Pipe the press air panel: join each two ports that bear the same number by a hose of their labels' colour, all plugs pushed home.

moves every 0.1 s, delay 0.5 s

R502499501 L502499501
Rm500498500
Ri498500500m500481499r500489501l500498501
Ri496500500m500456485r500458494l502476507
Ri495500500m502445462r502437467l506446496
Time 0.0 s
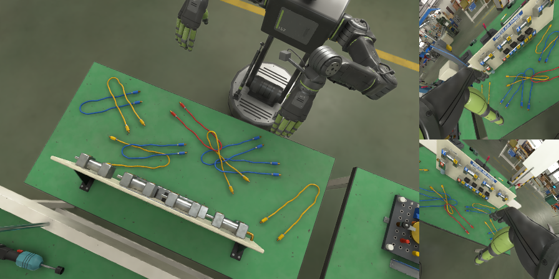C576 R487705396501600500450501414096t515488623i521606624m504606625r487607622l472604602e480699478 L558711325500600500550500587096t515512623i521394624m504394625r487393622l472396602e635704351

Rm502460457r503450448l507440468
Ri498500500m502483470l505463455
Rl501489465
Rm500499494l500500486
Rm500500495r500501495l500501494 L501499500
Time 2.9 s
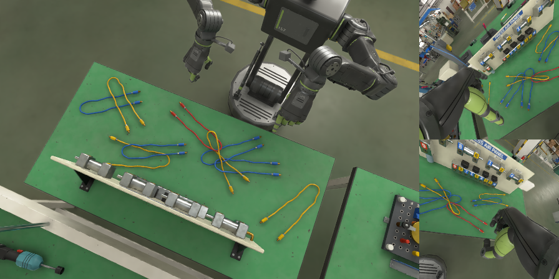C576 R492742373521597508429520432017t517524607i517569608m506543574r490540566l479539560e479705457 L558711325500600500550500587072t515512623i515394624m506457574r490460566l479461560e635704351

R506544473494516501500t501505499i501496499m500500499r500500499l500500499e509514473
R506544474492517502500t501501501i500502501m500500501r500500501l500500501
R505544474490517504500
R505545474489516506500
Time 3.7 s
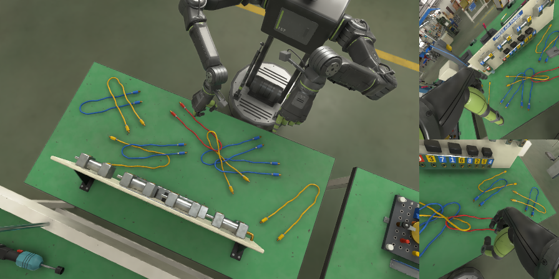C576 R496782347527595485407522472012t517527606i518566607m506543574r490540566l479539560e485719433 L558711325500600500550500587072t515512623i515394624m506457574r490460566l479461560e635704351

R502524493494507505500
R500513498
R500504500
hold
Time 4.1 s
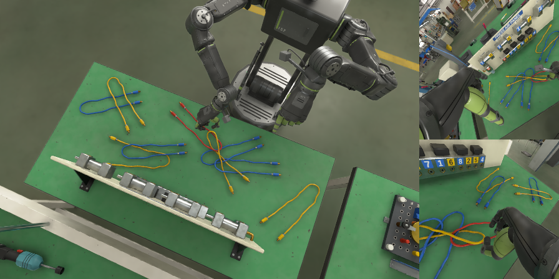C576 R497802335509593465401507491013t518527607i518567608m506543574r490540566l478539560e493730420 L558711325500600500550500587072t515512623i515394624m506457574r490460566l479461560e635704351

hold
hold
hold
hold
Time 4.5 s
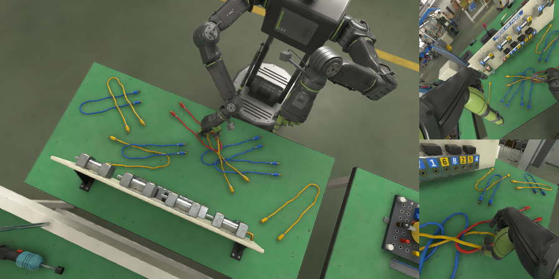C576 R497811332500591458400500500013t518527607i518567608m506543574r490540566l478539559e496736416 L558711325500600500550500587072t515512623i515394624m506457574r490460566l479461560e635704351

R500497502
hold
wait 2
R495505501499501500500t500504500i500498500
R491510500t500507498i501494498m500500499r500500499
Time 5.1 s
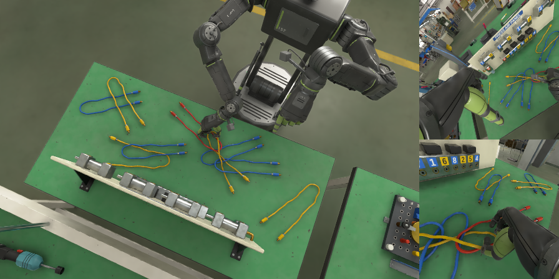C576 R497811332500591458400500500013t518527607i518567608m506543574r490540566l478539559e496736416 L558711325500600500550500587072t515512623i515394624m506457574r490460566l479461560e635704351

R493512501t500504500i500496500m500501500r499500500
R498511501t500507497i501493497m500500499r500500499l501500499
R500509501t500500501i500500501m500500501r500500501l501500500
R501506501t500503498i501494498m500500499r500500499
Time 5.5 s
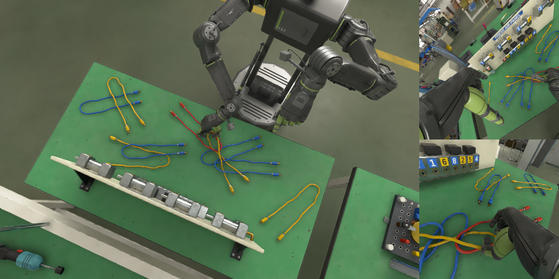C576 R497812332500591458400500500013t518527607i518567608m506543574r490540566l478539559e496736416 L558711325500600500550500587072t515512623i515394624m506457574r490460566l479461560e635704351

R501503501t499497502i499503502m500500501r500500501l500500501
R501503501t499497501
Rt499496502m500500501
Ri499505502
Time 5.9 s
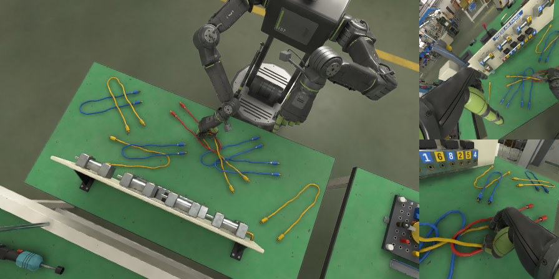C576 R495817331500590457400500500003t518534605i518560606m506543574r490540565l479539559e496739416 L558711325500600500550500587072t515512623i515394624m506457574r490460566l479461560e635704351

Ri499505503
R500503502t500503501i500498503
R500505502i500497502
R500508501t500504500i500496501
